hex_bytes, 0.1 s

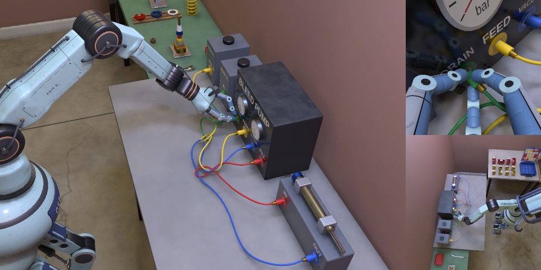R 109 1016 1131, 82 55 -16, -53 62 -57, 13, tips 0 -18 147, 9 0 146, -15 9 150. Base. Camera 1931, 1 70 72, 100 -1 0

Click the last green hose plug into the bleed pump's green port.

7F780C7F5800800800CC780080080081481A7FD8008008008048017FF
